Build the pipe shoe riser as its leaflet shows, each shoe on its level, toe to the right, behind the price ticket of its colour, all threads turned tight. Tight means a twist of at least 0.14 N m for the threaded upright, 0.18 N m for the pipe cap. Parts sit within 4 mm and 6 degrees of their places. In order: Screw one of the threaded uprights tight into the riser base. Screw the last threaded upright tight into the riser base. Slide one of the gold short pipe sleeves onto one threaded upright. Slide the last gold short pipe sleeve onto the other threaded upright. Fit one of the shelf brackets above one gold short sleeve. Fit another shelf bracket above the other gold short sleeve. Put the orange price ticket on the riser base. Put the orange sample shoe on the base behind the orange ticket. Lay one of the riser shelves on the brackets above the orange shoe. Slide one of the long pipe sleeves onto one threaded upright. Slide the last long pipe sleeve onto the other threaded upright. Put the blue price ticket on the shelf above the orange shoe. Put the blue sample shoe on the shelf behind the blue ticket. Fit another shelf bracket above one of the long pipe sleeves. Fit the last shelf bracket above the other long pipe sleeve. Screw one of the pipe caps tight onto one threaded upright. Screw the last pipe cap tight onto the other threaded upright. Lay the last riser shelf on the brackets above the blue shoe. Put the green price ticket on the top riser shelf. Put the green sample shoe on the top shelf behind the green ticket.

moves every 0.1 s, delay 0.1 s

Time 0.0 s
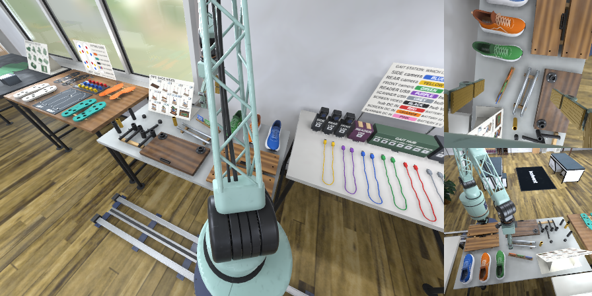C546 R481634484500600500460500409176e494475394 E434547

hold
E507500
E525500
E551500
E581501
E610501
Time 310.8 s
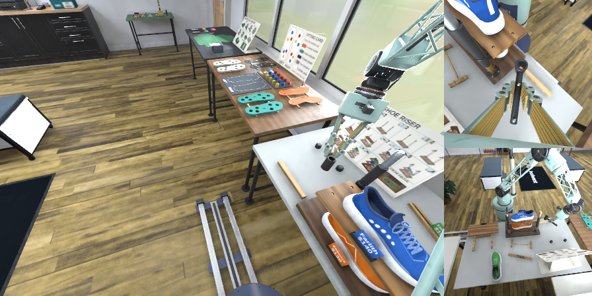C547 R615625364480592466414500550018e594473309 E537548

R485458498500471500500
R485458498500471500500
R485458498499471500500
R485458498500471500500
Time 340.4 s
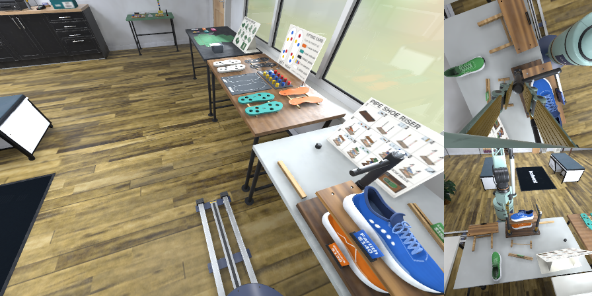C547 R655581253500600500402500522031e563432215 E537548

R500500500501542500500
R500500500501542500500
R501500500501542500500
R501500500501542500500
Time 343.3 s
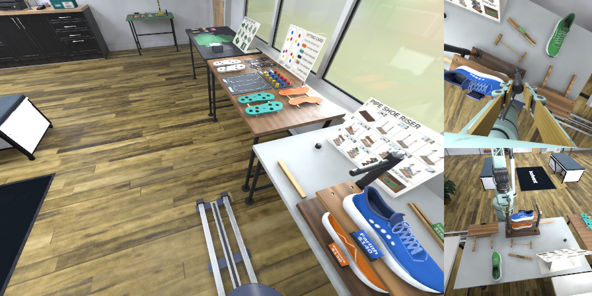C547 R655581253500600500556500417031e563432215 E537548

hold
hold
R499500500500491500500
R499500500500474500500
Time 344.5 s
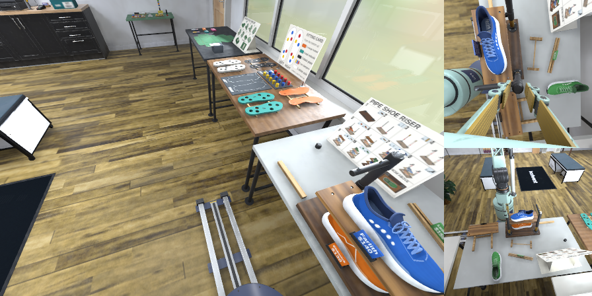C547 R655581253500600501599500513042e563432215 E537548

R500500500500458499500
R500500500500458500500
R500500500500458500500
R500500500500457500500
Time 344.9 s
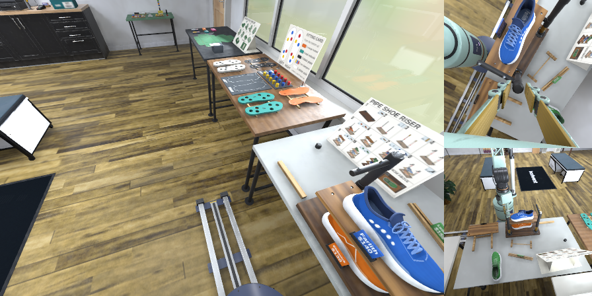C547 R655581253501600501573499569042e563432215 E537548

R500500499500458500500
R500500500499458500500
R500500500499458500500
R500500501500458500500
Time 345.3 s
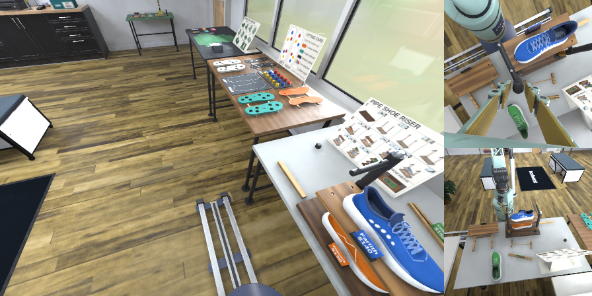C547 R655581253500600501518499598042e563432215 E537548

R500500500500458500500
R500500500500458499500
R500500500500458499500
R500500500500457500500
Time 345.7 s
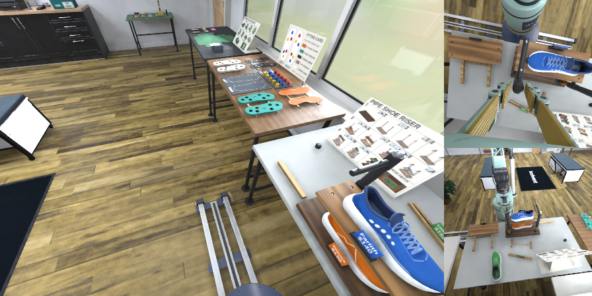C547 R655581253500600501458500591042e563432215 E537548

R500500500500458500500
R500500500500458500500
R500500500500458499500
R501500500499458499500
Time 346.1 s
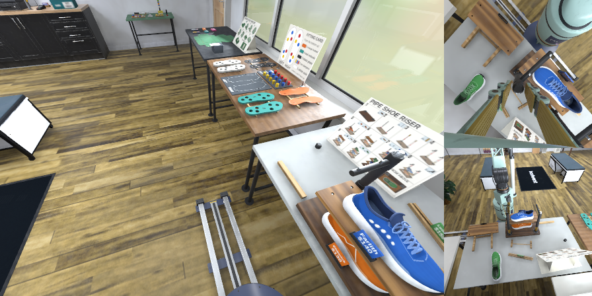C547 R655581253500600501413500549042e563432215 E537548

R500500500499458500500
R500500500500458500500
R500500500500458500500
R499500500500458499500
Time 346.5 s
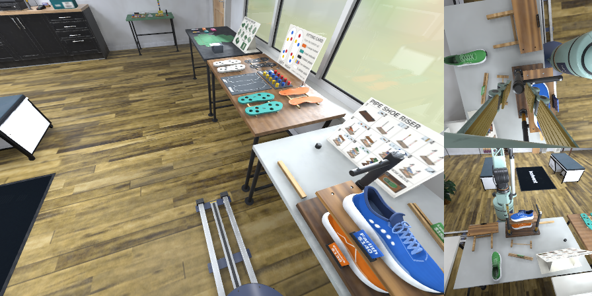C547 R655581253500600500401500488042e563432215 E537548

R500500500500458499500
R500500499500457500500
R500500500500458500500
R500501501499458500500
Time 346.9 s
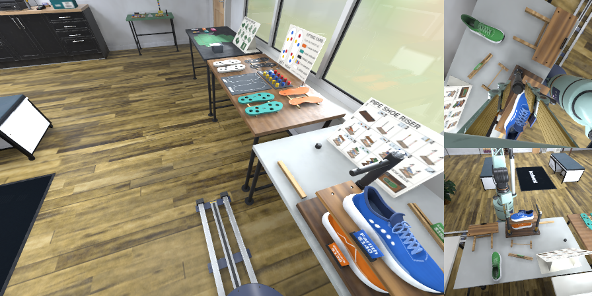C547 R655581253501600501427501432042e563432215 E537548

R500500500499458500500
R501500500500457500500
R500500499500458500500
R500499500500461499500
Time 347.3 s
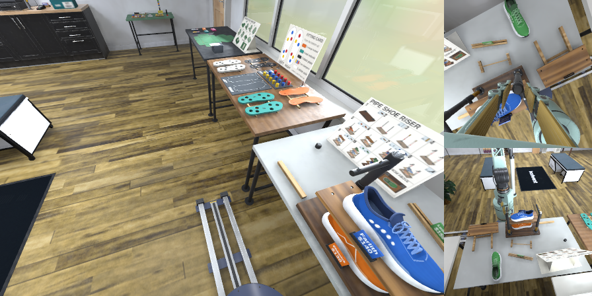C547 R655581253500600500480500402042e563432215 E537548

R500500501500475499500
hold
hold
R500500499500501501460
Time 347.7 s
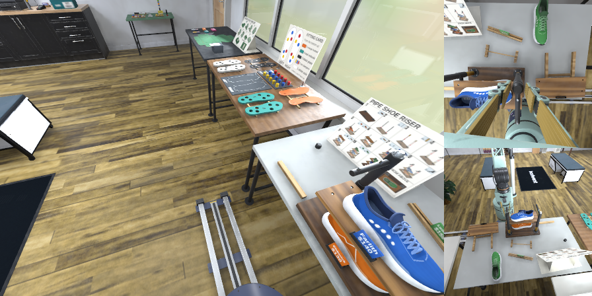C547 R655581253501600500519500402042e563432215 E537548

R500500499500501501460
R500500500500500500460
hold
R500500500500500500468
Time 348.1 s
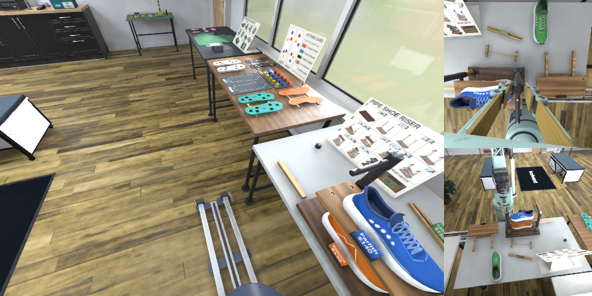C547 R655581253500600501518501402032e563432215 E537548

hold
R500500500500503500500
R500500500500517500500
R500500500500533500500
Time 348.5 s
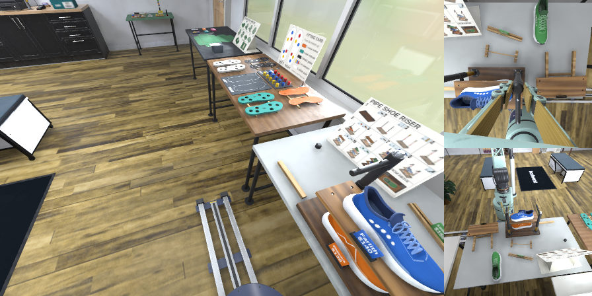C547 R655581253500600501516501401031e563432215 E537548

R500500500500541500500
R500500500500542500500
R500500500500542500500
R500500500500543500500
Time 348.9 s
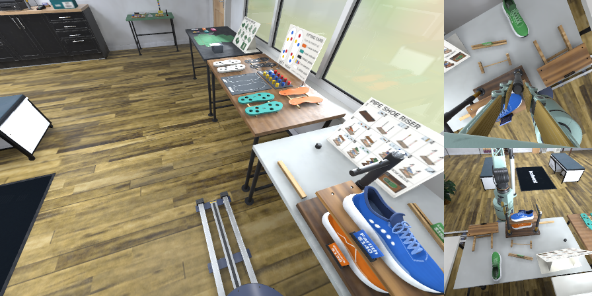C547 R655581253500600500463501407031e563432215 E537548

R500500500500542500500
R500500500501542500500
R500500500501542500500
R501500500501543500500
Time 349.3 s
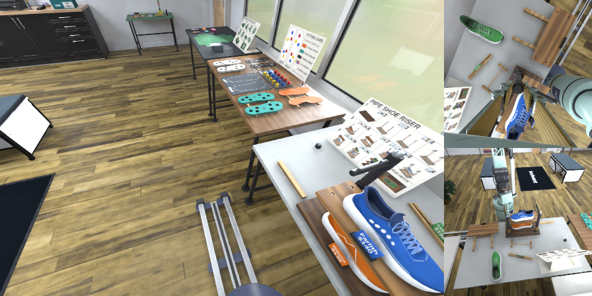C547 R655581253501600500416501446031e563432215 E537548

R501500500501543500500
R500500500501542500500
R500500500500542500500
R500500500500542500500
